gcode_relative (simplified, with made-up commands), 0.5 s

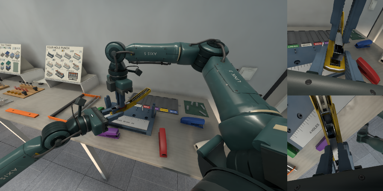R 445 -120 1078, -2 8 -100, -97 -25 0, 12. L 440 -100 1042, 25 -95 -20, -97 -26 0, 34. Base. Camera 107 -44 1341, 72 -41 -55, -49 -87 0

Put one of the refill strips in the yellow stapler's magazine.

T1 G91 G1 X0.1 Y-0.4 Z0.1 A0.0 B0.0 C0.0 S46.1
T2 G91 G1 X0.0 Y0.0 Z0.0 A0.0 B0.0 C0.0 S19.9
